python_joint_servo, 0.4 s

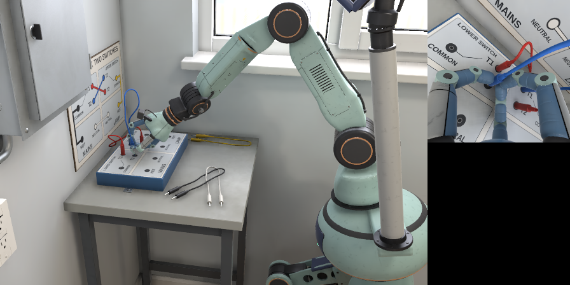R joints 6 15 112 129 16 -54, 617 -12 871, 77 12 -63, 22 -97 7, 7, tips 0 -16 133, 7 7 130, -6 7 131. Torso joints 108. Base. Camera 167 1156 1465, 15 -89 -43, -99 -17 1
arm.servo_j([0.099, 0.265, 1.957, 2.252, 0.272, -0.939])
arm.gripper.move(0.007)
arm.move_thumb(0.000, -0.016, 0.133)
arm.move_index(0.007, 0.007, 0.130)
arm.move_middle(-0.006, 0.007, 0.131)
torso.move(0.108)
base.move(0.000, 0.000, 0.000)

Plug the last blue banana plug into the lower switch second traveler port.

arm.servo_j([0.099, 0.277, 1.914, 1.884, 0.213, -0.490])
arm.gripper.move(0.000)
arm.move_thumb(0.000, -0.006, 0.127)
arm.move_index(0.000, 0.000, 0.125)
arm.move_middle(-0.001, -0.001, 0.125)
